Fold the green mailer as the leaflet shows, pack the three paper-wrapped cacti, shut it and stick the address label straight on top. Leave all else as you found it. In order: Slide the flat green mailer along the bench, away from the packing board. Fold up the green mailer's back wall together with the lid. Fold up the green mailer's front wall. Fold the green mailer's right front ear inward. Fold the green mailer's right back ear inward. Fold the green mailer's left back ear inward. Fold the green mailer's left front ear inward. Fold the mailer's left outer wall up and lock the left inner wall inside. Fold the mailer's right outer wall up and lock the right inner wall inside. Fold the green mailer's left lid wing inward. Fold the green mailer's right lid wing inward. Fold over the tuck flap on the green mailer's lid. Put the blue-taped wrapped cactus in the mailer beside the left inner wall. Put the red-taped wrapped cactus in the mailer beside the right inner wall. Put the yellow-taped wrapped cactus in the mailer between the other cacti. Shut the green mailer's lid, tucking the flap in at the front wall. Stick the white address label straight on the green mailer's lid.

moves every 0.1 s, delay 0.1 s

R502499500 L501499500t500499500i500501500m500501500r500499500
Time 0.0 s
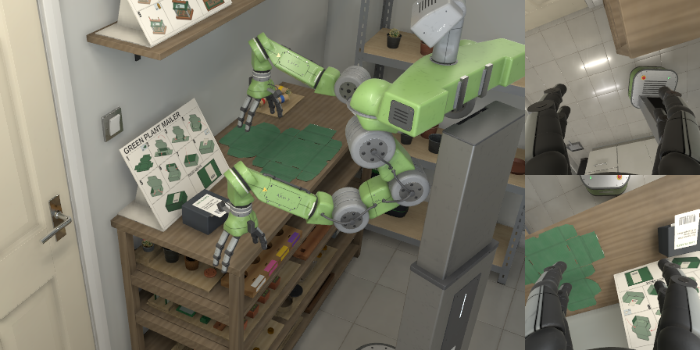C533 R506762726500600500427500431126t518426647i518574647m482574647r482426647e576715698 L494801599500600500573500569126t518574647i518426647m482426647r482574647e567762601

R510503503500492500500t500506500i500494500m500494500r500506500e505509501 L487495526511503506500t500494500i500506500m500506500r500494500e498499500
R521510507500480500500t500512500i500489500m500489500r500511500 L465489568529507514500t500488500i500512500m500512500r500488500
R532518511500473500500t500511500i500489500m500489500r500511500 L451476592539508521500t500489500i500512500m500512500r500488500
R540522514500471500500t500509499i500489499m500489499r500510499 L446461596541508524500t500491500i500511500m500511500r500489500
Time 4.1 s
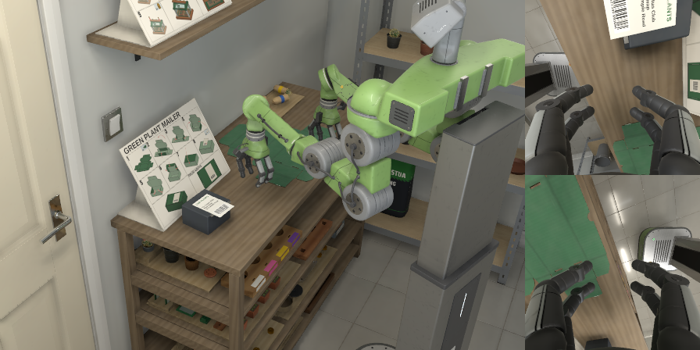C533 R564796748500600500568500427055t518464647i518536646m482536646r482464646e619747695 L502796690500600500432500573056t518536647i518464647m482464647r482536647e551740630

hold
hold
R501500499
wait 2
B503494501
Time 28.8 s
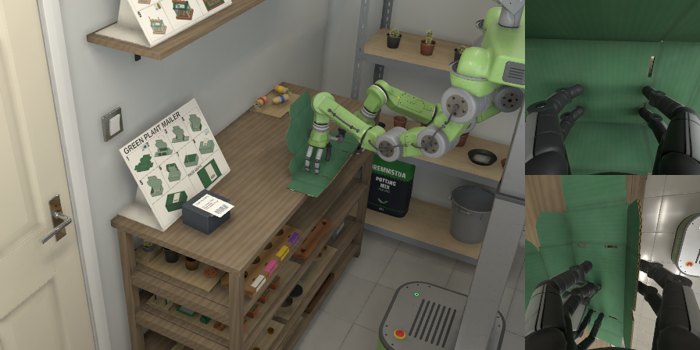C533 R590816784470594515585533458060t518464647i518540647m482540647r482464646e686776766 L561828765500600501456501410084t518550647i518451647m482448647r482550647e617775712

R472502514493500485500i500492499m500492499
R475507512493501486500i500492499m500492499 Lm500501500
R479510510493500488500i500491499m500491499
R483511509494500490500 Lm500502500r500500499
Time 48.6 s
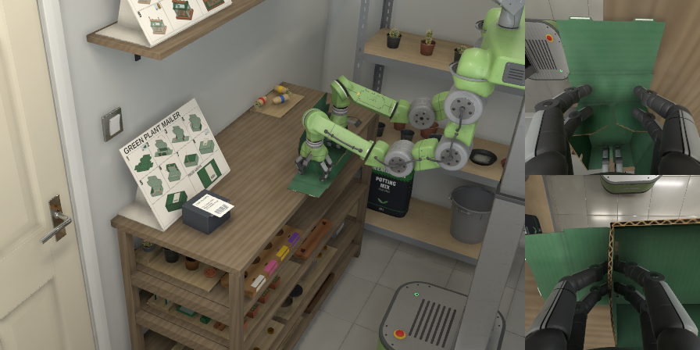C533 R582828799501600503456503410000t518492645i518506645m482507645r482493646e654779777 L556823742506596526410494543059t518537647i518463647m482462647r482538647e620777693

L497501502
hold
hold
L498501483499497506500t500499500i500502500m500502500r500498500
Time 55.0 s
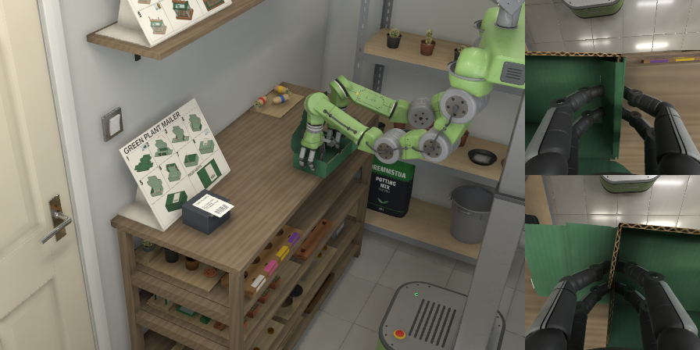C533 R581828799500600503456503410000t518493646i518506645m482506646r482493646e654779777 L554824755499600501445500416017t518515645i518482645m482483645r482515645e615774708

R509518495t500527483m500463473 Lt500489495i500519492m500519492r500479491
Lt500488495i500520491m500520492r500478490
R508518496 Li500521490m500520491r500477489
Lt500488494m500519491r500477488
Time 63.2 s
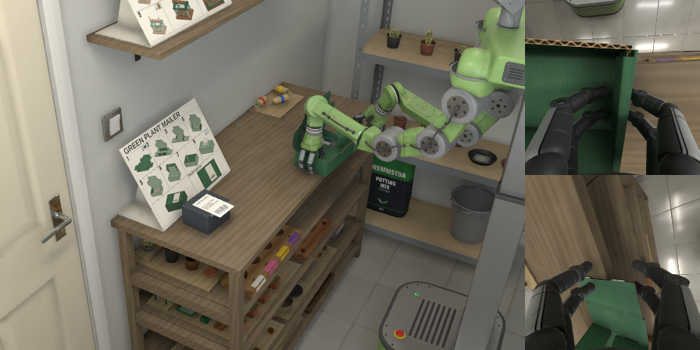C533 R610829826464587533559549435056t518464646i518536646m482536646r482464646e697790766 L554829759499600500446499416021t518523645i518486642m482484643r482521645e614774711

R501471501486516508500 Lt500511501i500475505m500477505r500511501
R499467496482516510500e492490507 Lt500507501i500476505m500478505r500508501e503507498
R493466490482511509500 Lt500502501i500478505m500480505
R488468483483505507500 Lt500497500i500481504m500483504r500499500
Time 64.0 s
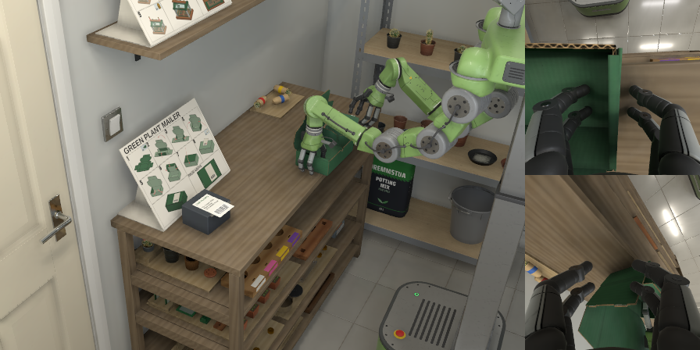C533 R601804813454589506533523408056t518464646i518536646m482530646r482464646e687784772 L555828760501600504446503416052t519530647i518462647m482461647r482531647e613774710

R468499458494498491500m500507501 Li500498503m500499502r500499500
R464508458493501486500m500516503 Li500494503m500496502
R464511474491512482500m500518503 Li500492503m500495502
R506498508502499504500m500512501 L497503499500500500500i500494502m500499501
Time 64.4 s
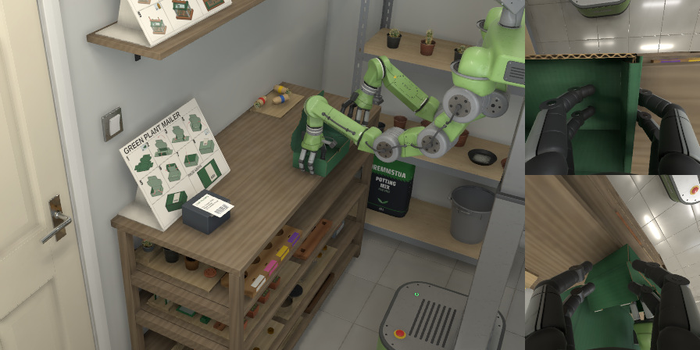C533 R589805798472596498530507405056t518464646i518536646m482534646r482464646e672778775 L555828759502600504446504416049t519530647i518466647m482464648r482531647e613774710

Rm500509501 Li500497502m500502501
Rm500506501 Li500500501m500504500
Rm500502501 Li500502501m500505500
Rm500496500 Li500503500m500505499
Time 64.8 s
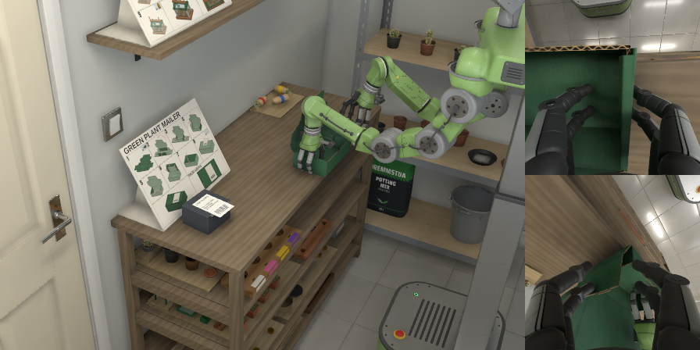C533 R594804802461592500536515408056t518464646i518536646m482543647r482464646e680781773 L554828760502600505447505416050t519530647i518465648m482466648r482530647e613774709

Rm500494499 Li500503500
R500500499501498500500m500494499 Li500503500m500502499
R502501503503490500500 L501506497497499501500i500505499m500501499
R505502507507480499500 L502509497496498502500i500506499
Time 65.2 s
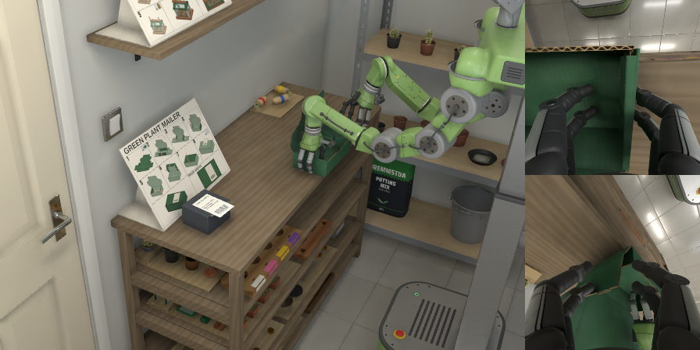C533 R594804802461592500539516409056t518464646i518536646m482537647r482464646e680781773 L554828760502600504447505415050t519530647i518465648m482470647r482530647e613774710

R505502509509474499500 L503512497496497502500i500507499
R504502509509473499500r500501500 L503515496495497502500i500508500
R501501509507474497500 Li500508500
R498501510506475495500 L502515495
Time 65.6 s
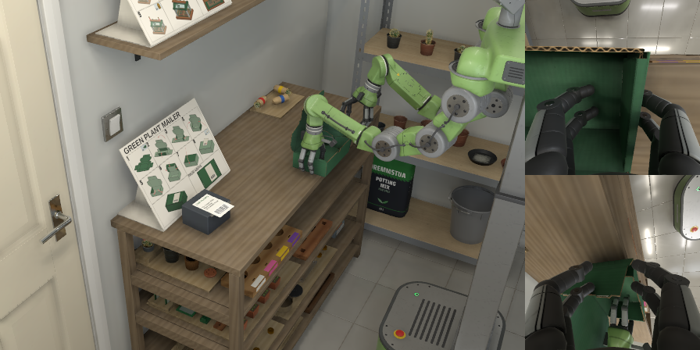C533 R596805807464593496573525436056t518464646i518536646m482536647r482464646e679778776 L555828760500600501450501413048t519531647i518467646m482471646r482531647e613774711

R496500510506476495500 L501515494497499501500i500508501
R495499510506477495500 L501515494m500498501
R486499511504487496500 Lt500498499i500509501r500498499
R478500512501499499500 Li500510501m500497501
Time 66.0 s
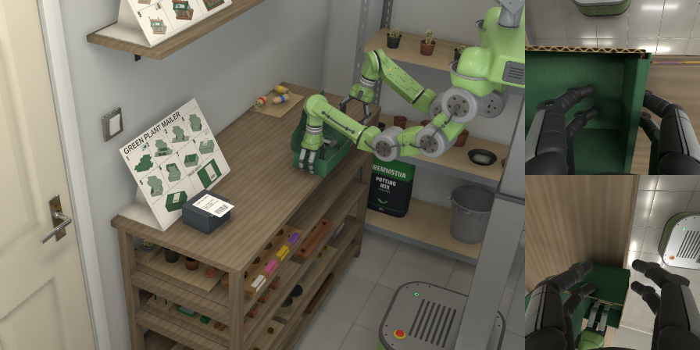C533 R595805811472596493590523462056t518464646i518536646m482536647r482465646e674774779 L555828760500600501451501413048t519531647i518467646m482471646r482531647e613774711

R484499508498511502500 Lr500497499
R496497503495521504500r500499501 Lt500496499i500506500m500503500r500495499
R503496500494525505500 Lt500491498i500512498m500510498r500488497
R504496498494527506500 Lt500486497i500519496m500518496r500480495
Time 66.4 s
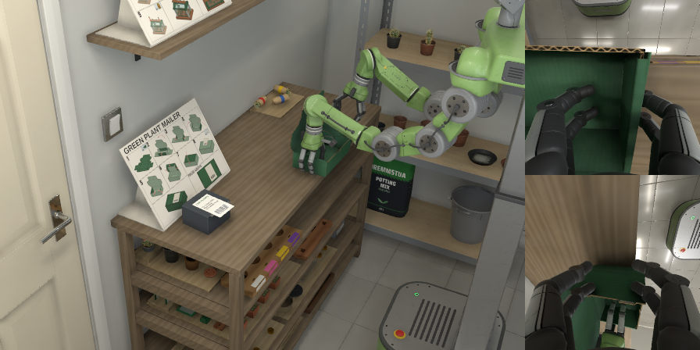C533 R590804814468595495579524444056t518464646i518536646m482536647r482464647e670774782 L555828760501600502450502413048t519530646i518467645m482471645r482530646e613774711

R501498491491532506500r500500499 Lt500485496i500522496m500521495r500478494
R498501481488536504500 Lt500488497i500518498m500513498r500482496
R491505473489528497500 Lt500493499i500508501m500501501r500490498
R484508471491518490500 Lt500498500i500498503m500493503r500496500
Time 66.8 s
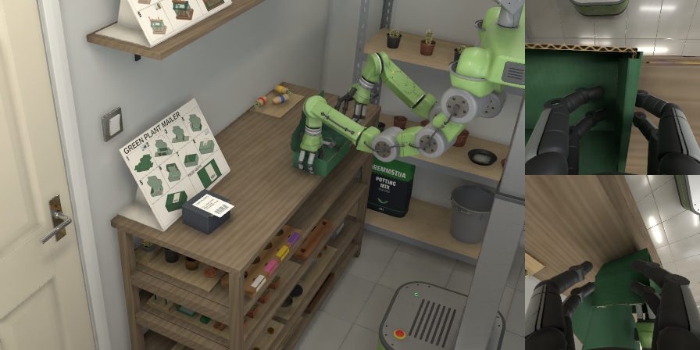C533 R589804807462593499540515409056t518464646i518536646m482536646r482464646e674780777 L554829759499600499451499413024t519522644i518482641m482490642r482521644e613774711

R481510481491516486500 L505511500t500501501i500494504m500490504r500499501
R481509494491519484500 Lt500502501i500492504m500489504r500501501
R484506501493521486500 Lt500502501i500490504m500488504r500502501
R489503503495522489500 Lt500502501i500489504m500488504r500502501
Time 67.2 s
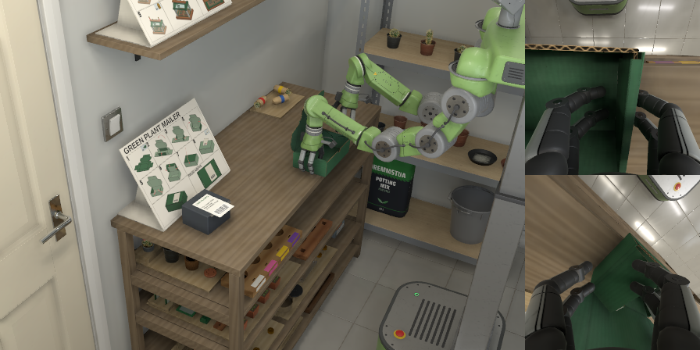C533 R582807802480598495518498402056t518464646i518536646m482535646r482464646e663775779 L554829759499600499451498413025t519523645i518483642m482488642r482523645e614774711

R491502503496522491500 Lt500499501i500492504m500491504r500499501
R492503503496523492500m500502501 Lt500499501i500492504r500499501
R493505498498528494500
R495508492500531495500m500503501
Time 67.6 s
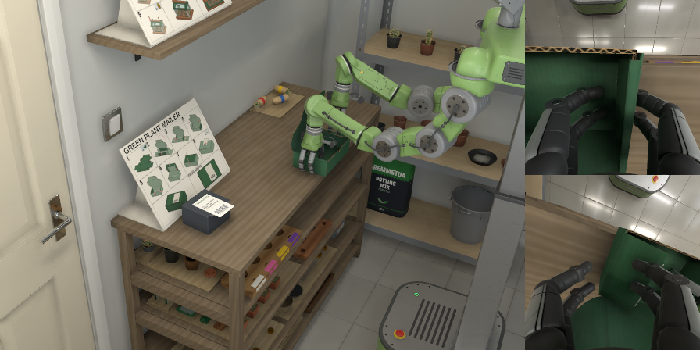C533 R579808803492599493482492402056t518464646i518536646m482535646r482464646e654769782 L554829759498600499451498413027t519524646i518481642m482485643r482524646e614774711

R498507493501522497500 Li500493504
hold
hold
hold
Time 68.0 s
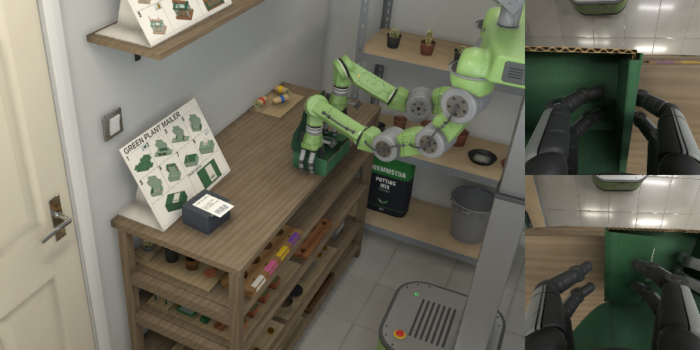C533 R578810801494600496457494410055t518464646i518535646m482536647r482464646e652771780 L554829759499600499451498413027t519524646i518481643m482485643r482524646e614774711

R500508498500504499500t500505500i500496500m500495499r500505500
R500515495500507497500
R500518496501505497500t500505500i500495500
R500518499502501499500t500505500i500496500m500495500r500504500
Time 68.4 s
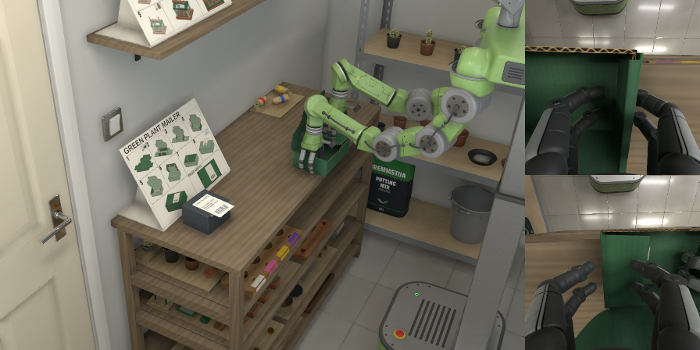C533 R578815799497600497451495413046t518469646i518531646m482532646r482468646e651772780 L554829759499600499451498413027t519524646i518481643m482485643r482524646e614774711

R500517500502500499500t500505500i500496500r500504500
R501515502502500499500t500505500i500496500m500496500r500504500
R501513503503500499500t500505500i500501501m500496500r500504500
R502511504t500505500i500502501m500496500r500504500
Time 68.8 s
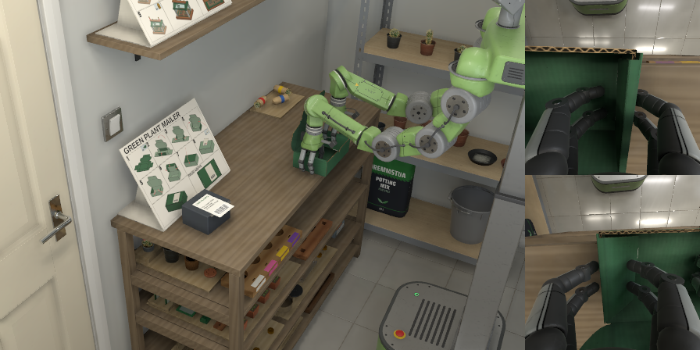C533 R578821800498600500451499413037t518475646i518528646m482528646r482472646e652775779 L554829759499600499451499413027t519524646i518481643m482485643r482524646e614774711

R503509505t500504500m500501500r500504500
R503507505t500504500r500504500
R502505505501500499500t500504500r500504500
R502504504t500504500r500504500
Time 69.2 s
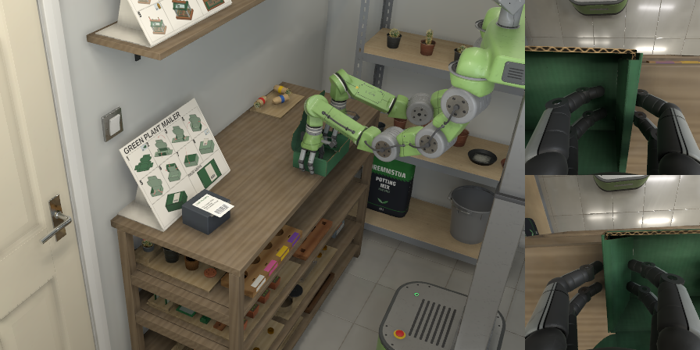C533 R579824801498600500451499413034t518480646i518530647m482529646r482476646e653776779 L554829759499600499451499413027t519524646i518481643m482485643r482524646e614774711

R502503503t500504500m500501500r500504500
Rt500504500r500504500
R501501502t500504500r500504500
Rt501504500r500504500
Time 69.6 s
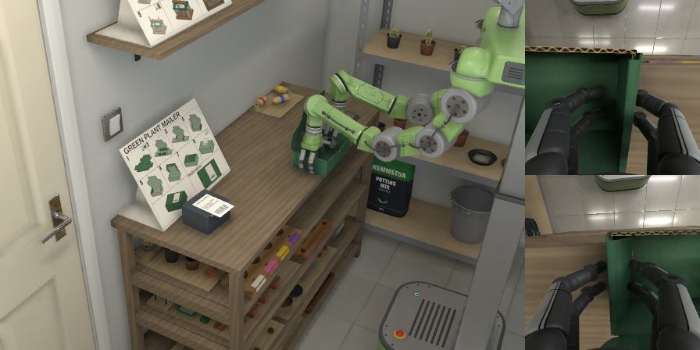C533 R580824802499600501451500413030t518485646i518531647m482530646r482481646e653776779 L554829759499600499451499413027t519524646i518481643m482485643r482524646e614774711

Rt501504500m500501500r500504500
R500501501t500504500r500504500
Rt500504500r500504500
Rt500502500i500499500r500504500
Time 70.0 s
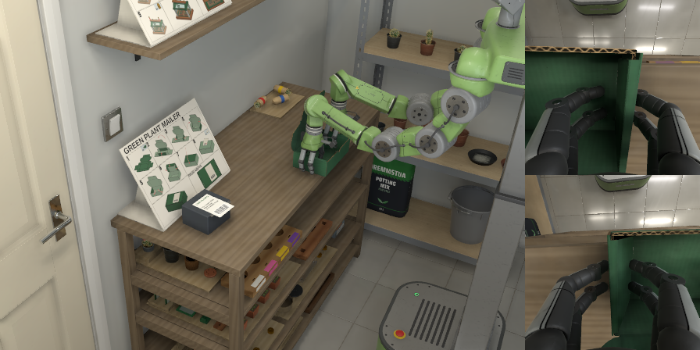C533 R580824802499600501451500413025t518490647i518531647m482532646r482486646e653776779 L554829759499600499451499413027t519524646i518481643m482485643r482524646e614774711

Rt500499500r500504501
Ri500499500r500504501
Rr500505500
Rr500506500
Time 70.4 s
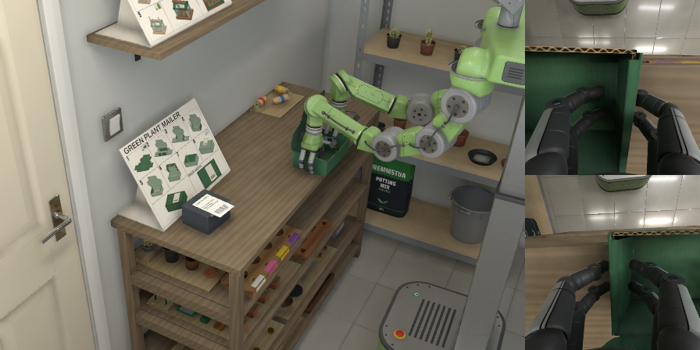C533 R580824802499600501451500413027t519489647i518532647m482532646r482490647e653776779 L554829759499600499451499413027t519524646i518481643m482485643r482524646e614774711

Rt500506498i500491498m500492499r500509496 L504512498t500498500i500494503m500494503r500498500
R500503500t500514494i500478494m500479495r500521489 L503507499t500494498i500499502m500499501r500493498
R500504500t500516492i500474492m500475493r500524486 L502502498i500500502m500500501r500492498
R500505499t500511494i500481495m500483495r500518490 L501501497t500494499i500501502m500501501r500491498
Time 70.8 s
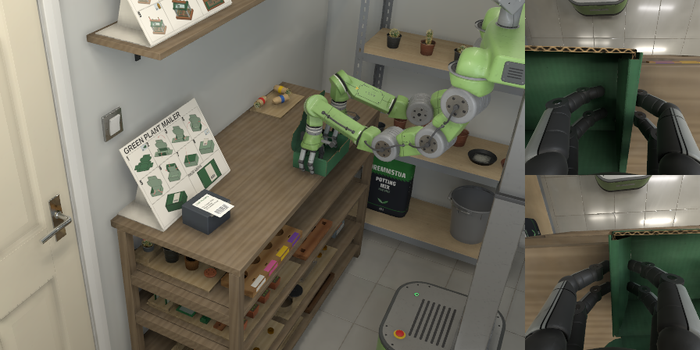C533 R580825803499600501451500413019t519493645i518527646m482527645r482493646e653776779 L554829759499600499451498413026t519523646i518481643m482485643r482523646e614774711

R500506499t500508496i500487497m500489497r500515493 L502501497r500492498
R500507499t500506497i500490498m500492498r500512494 L502501496i500502500m500503500
R500509499t500505498i500492499m500493499r500510496 L501500496500500501500t500495499i500504500r500492498
R501511499t500504498i500493499m500494499r500509496 L500500497t500495499i500506499
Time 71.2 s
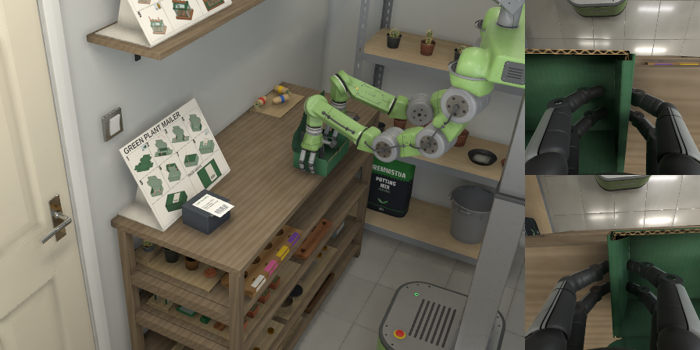C533 R580825803498600501451500413018t519493645i518526645m482527645r482493646e653776779 L554828758499600499451499413022t519519646i518482644m482487644r482519646e614774710

R501512499 L500499497500500501500t500496499i500503500m500502500r500493498
R501513498t500504499i500494499m500495500r500508497 L500499498t500496499i500502500m500502500
R502514499500500499500 L499499498501500501500t500496499m500503500r500494498
R502514499t500504499i500495500r500508497 Li500502500r500494499
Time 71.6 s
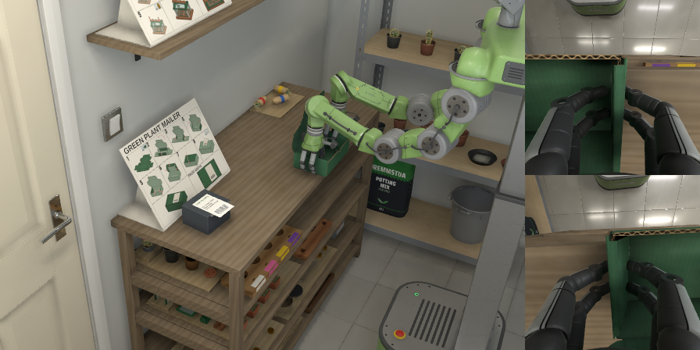C533 R580826803497600501451499413019t519492645i518527645m482527645r482492646e653777779 L554828756498600499451498413013t519514645i518486644m482489644r482515645e615775709

Rm500495500 Lt500497499m500502500
Rr500508497 Li500502500m500503500r500495499
Lt500497500m500503499
Rt500503499i500496500m500496500r500506498 Lm500504499r500495499
R502508499t500501500i500498500m500499500r500502500 Li500501500
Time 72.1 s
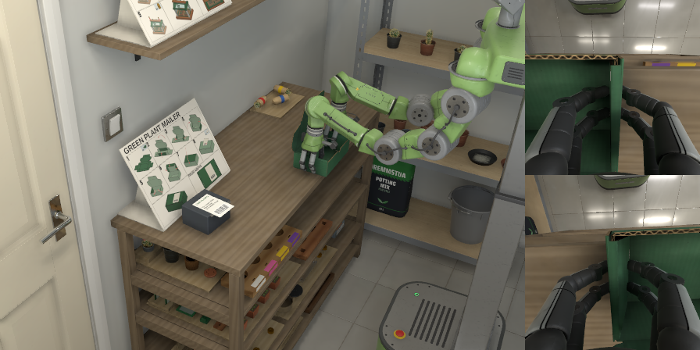C533 R579826803497600501451499413020t519491646i518528645m482528645r482492646e653777779 L554828756497600500451499413009t519513645i518488644m482490644r482513645e615776709

R502505499t500501500i500499500r500501500
R501501499t500501500i500499500m500499500r500501500 L501500500r500495498
R501498499502500501500t500501500
R502495498508498511500
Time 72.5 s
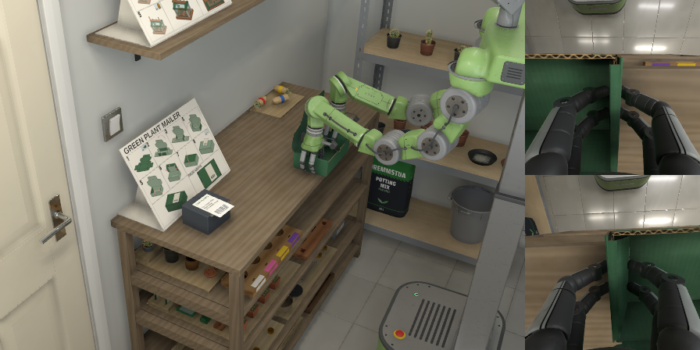C533 R579826803498600501451500413022t519490646i518528645m482529645r482491646e653777779 L554828756498600500451498413008t519512645i518488644m482490644r482512645e615776709

R503491496514497521500t500501499
R505488495516496525500t500502499
R504486495517496526500m500498500r500504498
R502486495517496527500i500498500m500497500
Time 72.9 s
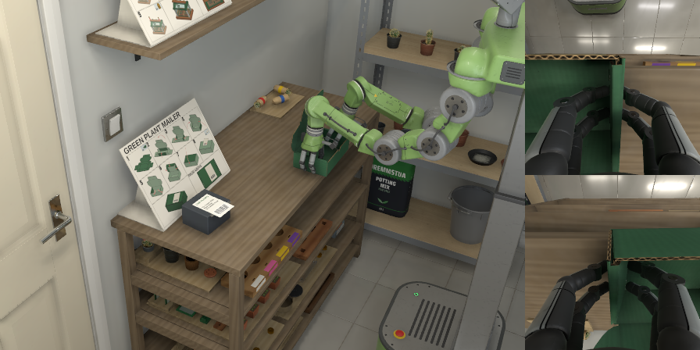C533 R580822802464591522455504411022t519490646i518529645m482527645r482490647e674789771 L554828756498600500451498413008t519512645i518488644m482490645r482513645e615776708

R500487496517496527500t500503499i500497500m500496500r500505498
R500491498518497527500m500496500r500506497
R500494498516497525500t500503498i500497499m500495500 Lm500502499r500494498
R500497497510497516500t500503498i500496499m500495500r500506497
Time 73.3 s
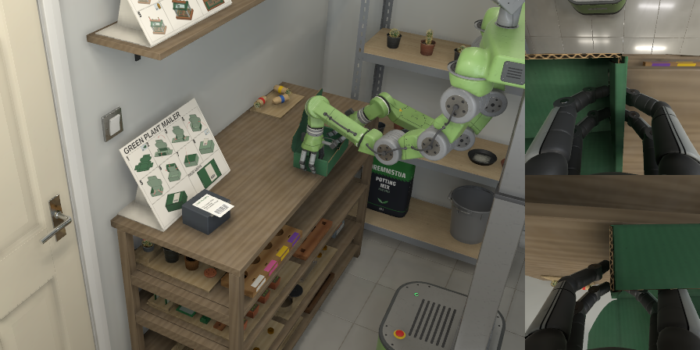C533 R579817802436567538457509410022t519491646i518529646m482523645r482490646e691794766 L554828756498600500451499413008t519512645i518488644m482491644r482513645e615776708

Rm500495500
R499501499502499502500i500496499m500495500r500508497
Rm500495500
Rt499504499r500509496
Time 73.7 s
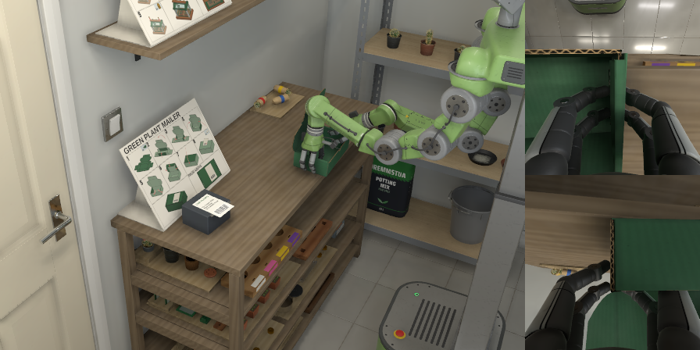C533 R579816802429559539458509410021t519491645i518528645m482517645r482490647e698796765 L554828756497600500451498413008t519512646i518489644m482491644r482513645e615776709

Rt499499501i500500501m500500501r500503499 Lm500501500
Rt499498501i500501501m500498501r500501500
Rt500498501i500501501m500497501r500501500
Rm500496500r500501499 Lm500502500
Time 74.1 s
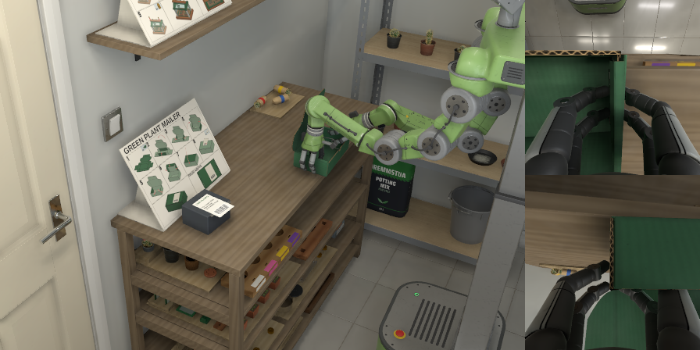C533 R579816802429558539458509410025t518489647i518530646m482515646r482488647e698796765 L554828756497600500451498413008t519512645i518489644m482491644r482513645e615776709

Rt500499500m500495500r500502499
Rm500495500 Lm500503499
R500500499m500495500
Rm500495500r500503499
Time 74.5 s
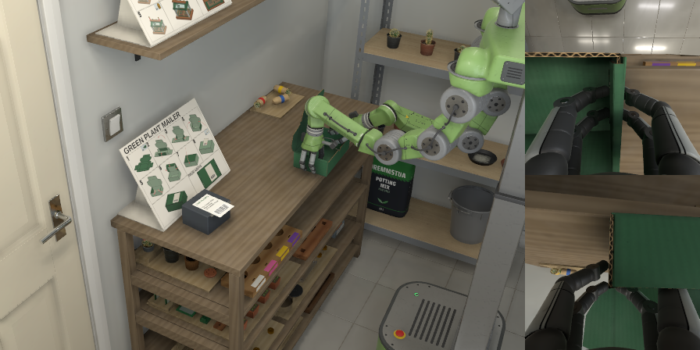C533 R579816802429558539458510410027t518488647i518531647m482510647r482486648e698796765 L554828756498600500451498413008t519512645i518489644m482490645r482512645e615776709

Rt500504499i500495499m500496498r500507497
Rt500509496i500487497m500489494r500515494
Rt500514494i500479494m500482490r500522490
Rm500482490r500523489
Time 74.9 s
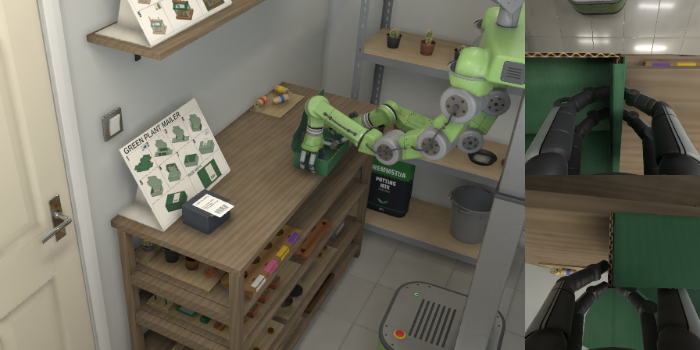C533 R579816802429558540458510410017t518490646i518524645m482508646r482488647e698796765 L554828756498600500451498413008t519512645i518489644m482490644r482512645e615776709

Ri500488496
Ri500490497m500482491
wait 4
R500500498
R500503498
R500506499
